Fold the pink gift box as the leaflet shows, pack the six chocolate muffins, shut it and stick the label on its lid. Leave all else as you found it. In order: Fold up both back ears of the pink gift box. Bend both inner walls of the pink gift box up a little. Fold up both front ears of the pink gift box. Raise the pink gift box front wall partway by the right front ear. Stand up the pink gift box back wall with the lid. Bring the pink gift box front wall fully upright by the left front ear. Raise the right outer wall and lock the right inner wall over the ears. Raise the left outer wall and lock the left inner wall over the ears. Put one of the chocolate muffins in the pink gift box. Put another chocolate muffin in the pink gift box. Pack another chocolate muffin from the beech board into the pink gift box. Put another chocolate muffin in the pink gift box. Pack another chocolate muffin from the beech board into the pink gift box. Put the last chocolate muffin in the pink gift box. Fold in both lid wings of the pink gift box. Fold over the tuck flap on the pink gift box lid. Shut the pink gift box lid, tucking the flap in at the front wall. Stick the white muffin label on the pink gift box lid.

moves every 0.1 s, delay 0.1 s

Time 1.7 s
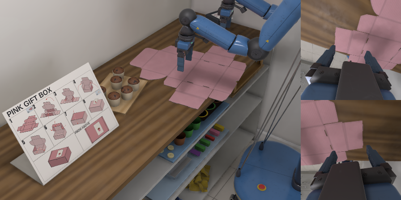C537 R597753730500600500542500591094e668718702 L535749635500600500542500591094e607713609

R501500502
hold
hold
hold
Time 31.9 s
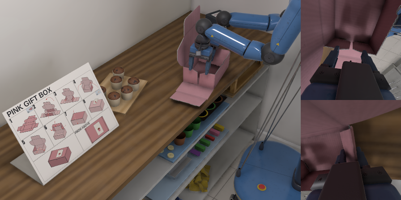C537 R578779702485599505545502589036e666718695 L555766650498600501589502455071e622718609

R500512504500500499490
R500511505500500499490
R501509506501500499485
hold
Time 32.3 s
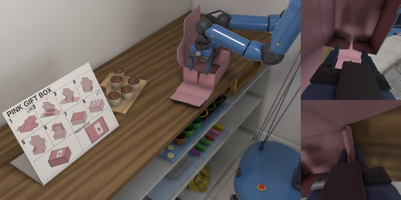C537 R578783703485599506544501590027e666718695 L554766650499600502589502455071e622718608

hold
hold
hold
R499503502
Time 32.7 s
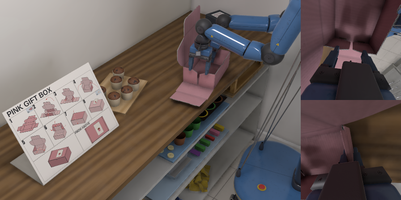C537 R579783704485599506545501589017e666719696 L554766650498600501589502455071e622718608

hold
R499503501500500499495
hold
hold
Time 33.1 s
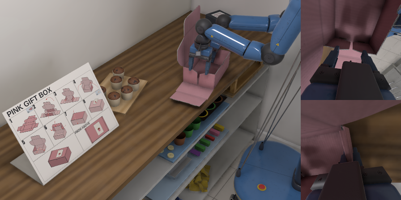C537 R579783705485599507545500589016e666718696 L554766650498600501589502455071e622718608

hold
hold
hold
hold
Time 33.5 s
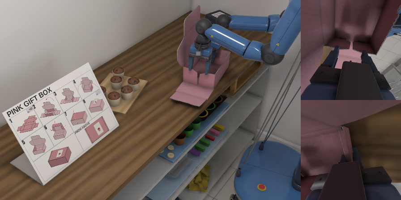C537 R579783705486599507545500589015e666718696 L554766650498600501589502455071e622718608

hold
hold
hold
hold
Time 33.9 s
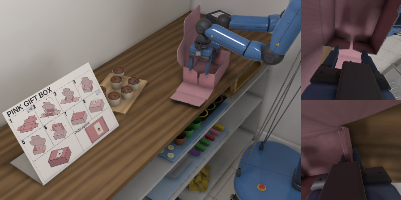C537 R579783705486599507545500589014e666718696 L554766650498600501589502455071e623718608

R498502500
hold
hold
hold
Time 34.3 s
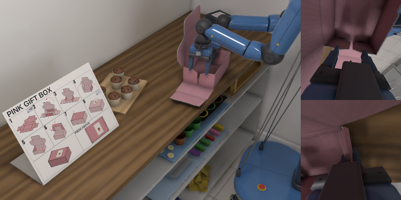C537 R579784705486599507545500589014e666718696 L554766650498600501589502455071e623718608

R498503500
R498506500
R498510500
R498514500
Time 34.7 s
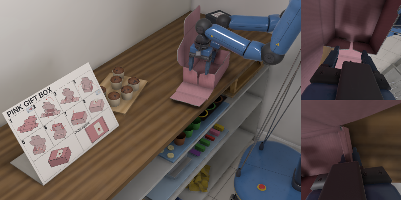C537 R579784705486599507545500589014e666718696 L554766650498600501589502455071e622718608

R498517500
R498521500
R498523500
R498522500
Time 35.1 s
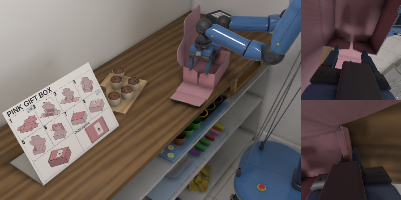C537 R579785705486599508545499589014e665718696 L555766650498600501589502455071e622718609

hold
hold
hold
R498518501500499501504 L497496494501493500460
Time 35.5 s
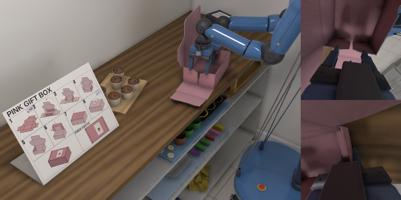C537 R579786705487599507545500589014e665718696 L555766650498600501589502455071e622718609

R498515501 L494483487502484502460
R498511500 L487483477505472505460
R497509500 L482494467507462507500
R497509501 L480505461507458505500
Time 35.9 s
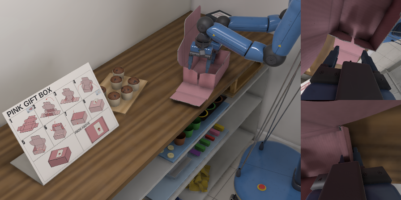C537 R579785705487599506544500590018e666719696 L551761642492600506599509486066e626719604

L477511459506459502460
R498509501 L475517459505460499460
L474520460505461497469
L474520461505461497500
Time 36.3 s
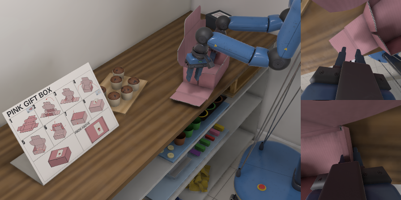C537 R579785705486599506544501590018e666718696 L542766624486599508588509547026e625719600

L475521462505462498500
L479528467504467498500
L484533475503474498500
L490535487501485499500
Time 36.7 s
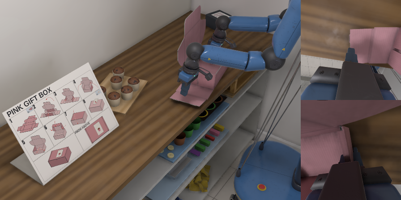C537 R579785705486599506544501590018e666718696 L533774610486599508556501583000e620718598

L496532497
L499520501500500500500
R498509501501501500500
hold
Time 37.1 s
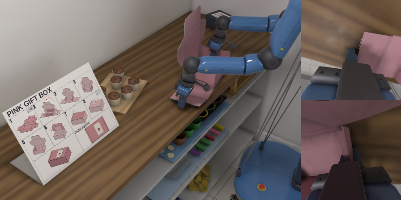C537 R579785705486599506544501590018e666718696 L531787606486599507544500590000e618718598

hold
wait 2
L497502501
L496503501
hold
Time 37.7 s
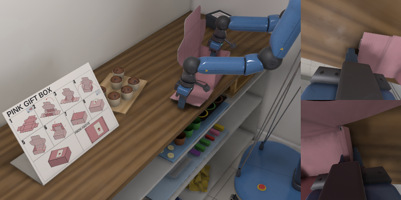C537 R579785705486599506544501590018e666718696 L531787607486599507545500589000e618718598

hold
L498501502
L499501507
L501499512
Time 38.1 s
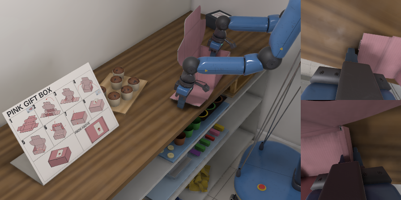C537 R579785705486599506544501590018e666718696 L531787608486599507545500590000e617717598

L501494511505501497500
L501488508511501494500
R498509501 L503483511516500492500
L505480516519500491500
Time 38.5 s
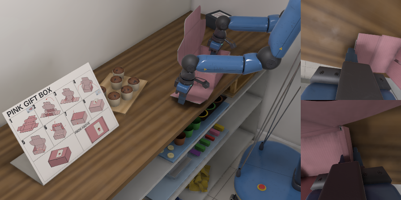C537 R579785705486599506544501590018e666718696 L532781612493597521544484588000e615717597

L508482522520500490500
L510486526518500491500
L511496527513500493500
L511507526507501496500
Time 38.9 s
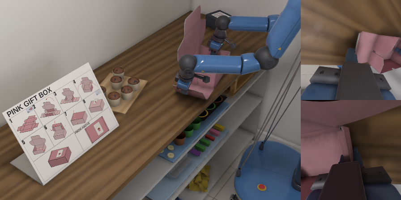C537 R579785704486599506544501590018e666718696 L536775620504590543541459582000e613716596

L508520520501501499500
L507533516498500500500
L507532515500500499500
L502518512503500498500
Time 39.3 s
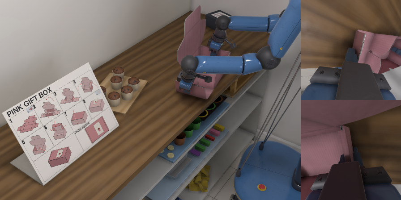C537 R579785704486599506544501590018e665718696 L541781626506589545540457581000e614716597

L498491507508500497500
L502482509511500495540
L505477513512500495540
L506477516511500495540
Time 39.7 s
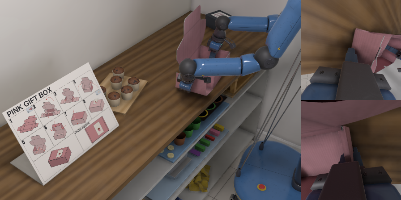C537 R579785705487599506544500590018e665718696 L541775630511581557538444574000e613716597

L507482516508500496540
L506489515505500497540
L504495512503500498537
L503499508
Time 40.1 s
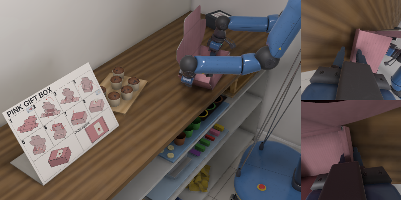C537 R579785705487599506544500590018e665718696 L544769636514576564535436568052e615717597

L501502505
L501504505499500500500
L503503510496500502500
L506501516492500503500
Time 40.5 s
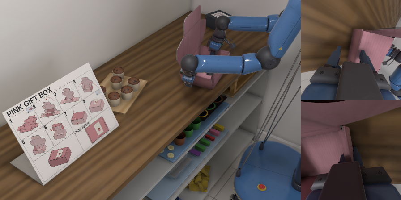C537 R579785705487599506544500590018e665718696 L545769638514575564535436568061e615717597

L509497522490500504500
L510495525488500505500
L511496527486500507500
L511498527485500507496
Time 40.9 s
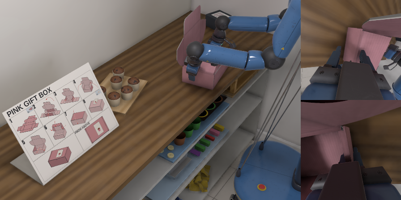C537 R579785705487599506544500590018e665718696 L550766647509585553539448576060e621718600

L511503525485500507500
L508507520485500507492
L503512511486500507500
L499517504487500507496
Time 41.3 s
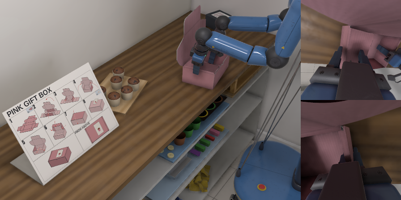C537 R579785705487599506544500590018e665718696 L555767656500594533544470585052e626719603

L498521500488499506500
L498524499489499505495
L497525498490500504500
L497525498492500504490
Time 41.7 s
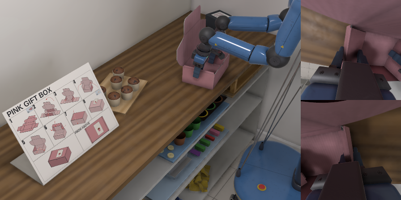C537 R579785705487599506544500590018e665718696 L555775656490598516545490589044e628719605

L496520497494500503500
L498516497496500502490
L496513495497500501490
L497512496499500500490
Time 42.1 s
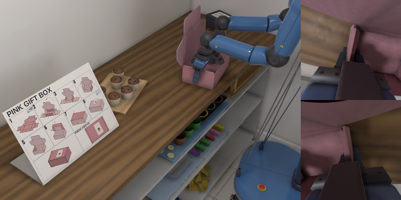C537 R579785705487599506544500590018e665718696 L553781654486599508545499589027e628719606

L496511495499500500490
L497510496499500500490
L497509497
hold
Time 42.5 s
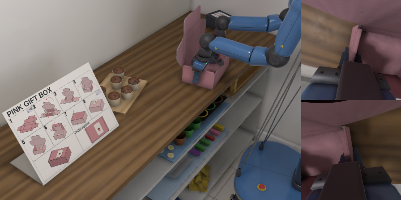C537 R579785705487599506544500590018e665718696 L553783653486599508546499589016e627719606

hold
L498508498
hold
hold
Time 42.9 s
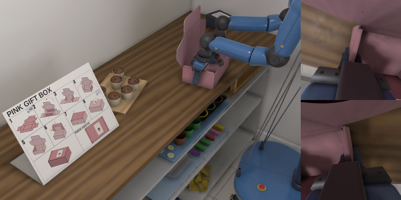C537 R579785705487599506544500590018e665718696 L553783653485599508546500589015e628719606

L498512499
L498516499
L499517499
L499519499
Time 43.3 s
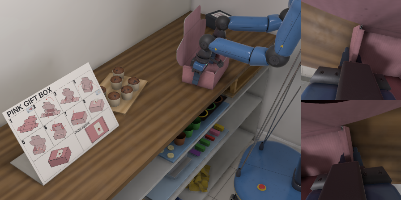C537 R579785705487599506544500590018e665718696 L552784653485599507545500589015e627719606

L499523499
L499526499
L499525499
hold
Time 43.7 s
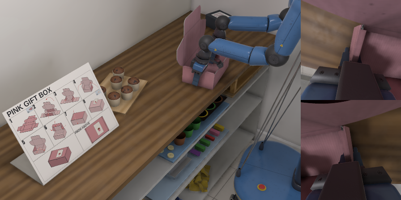C537 R579785705487599506544500590018e664718696 L552786653486599506545501589014e626719607

hold
hold
hold
hold
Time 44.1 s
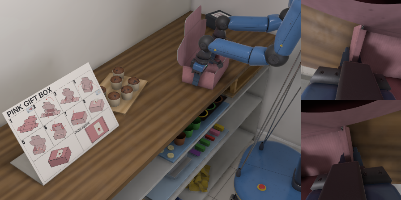C537 R579785705487599506544500590018e664718696 L553786653487599506545501589014e626719607

R496503501500500499500 L496503501500500499500
hold
hold
hold
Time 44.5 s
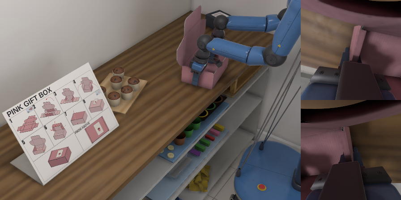C537 R578785705489599506544500590018e664718696 L552785653489599505545500589014e625719607

R499503500
R499500500500500500500 L499500500500500500500
hold
hold
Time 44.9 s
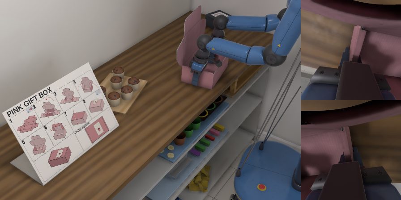C537 R578785705489599506544499590018e664718696 L552785653489599505545501589014e625719607

R500501500
R500500500500500500500 L500500500500500500500
hold
R500500500
